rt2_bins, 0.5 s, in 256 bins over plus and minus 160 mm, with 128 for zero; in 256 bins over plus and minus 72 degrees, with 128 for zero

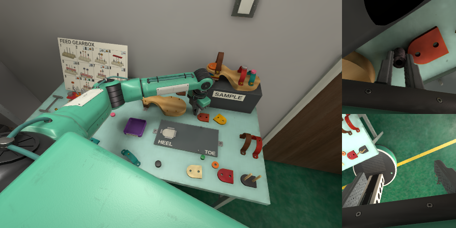R 495 -414 521, 0 0 -100, 0 -100 0, 110. L 635 151 28, 0 0 -100, -47 -88 0, 18. Base. Head 27 52. Camera 122 33 659, 55 28 -79, 46 -89 0

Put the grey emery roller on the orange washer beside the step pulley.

0 128 128 128 128 128 128 0 121 145 173 128 128 128 255 128 128 128 128 128
